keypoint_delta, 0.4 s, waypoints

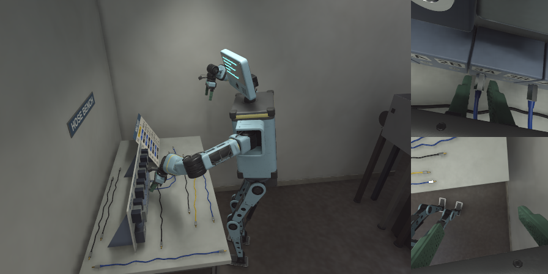R 27 657 1831, -15 99 -4, -24 0 97, 110. L -320 1016 1173, -52 85 -8, -13 1 99, 25. Base. Camera 1085, 0 49 87, 100 -1 0

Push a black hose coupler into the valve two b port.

R500500500 L541453506498501472516501477
